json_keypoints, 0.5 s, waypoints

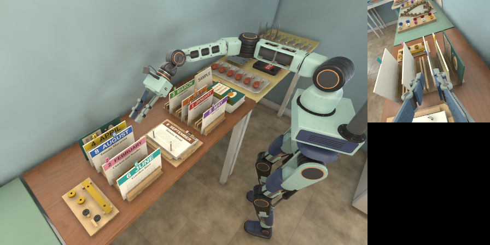R 703 316 167, 29 75 -60, 92 -39 -3, 24. Base. Camera 317 851 744, 24 -68 -69, -94 -35 2
{"arm": {"points": [667.5, 226.9, 238.9, 682.5, 324.9, 167.8, 723.1, 307.9, 166.6]}, "base": [0.0, 0.0, 0.000]}

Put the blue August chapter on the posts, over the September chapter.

{"arm": {"points": [675.7, 230.8, 238.1, 689.7, 327.0, 164.4, 730.7, 310.9, 164.3]}, "base": [-0.1, 0.0, 0.000]}
